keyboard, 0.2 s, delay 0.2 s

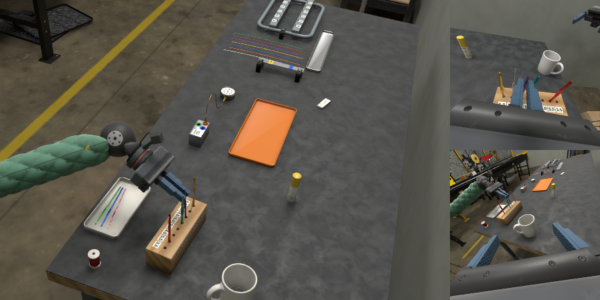R 161 857 502, -21 38 90, 98 5 20, 110. L -28 923 880, 80 43 -42, -48 3 -88, 8. Camera 1068, 5 66 75, 100 -8 0

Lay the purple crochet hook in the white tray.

L> x8
